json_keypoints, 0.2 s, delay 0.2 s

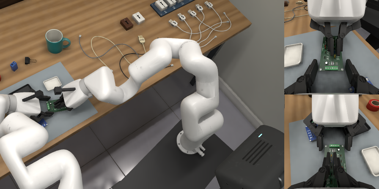R 578 22 40, 36 63 -69, 87 -49 0, 7. L 612 66 23, -41 -74 -53, -87 48 0, 68. Camera 86 373 1309, 19 -45 -87, -72 -67 19
{"right": {"points": [535.4, -53.9, 122.9, 566.1, 28.7, 40.3, 590.0, 15.3, 40.3]}, "left": {"points": [661.1, 155.2, 86.6, 573.3, 87.4, 23.2, 650.3, 44.7, 23.2]}}

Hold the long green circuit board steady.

{"right": {"points": [545.2, -69.3, 140.6, 575.0, 13.9, 58.1, 600.0, -0.1, 58.1]}, "left": {"points": [651.7, 137.2, 88.7, 563.9, 69.4, 25.2, 640.9, 26.7, 25.3]}}
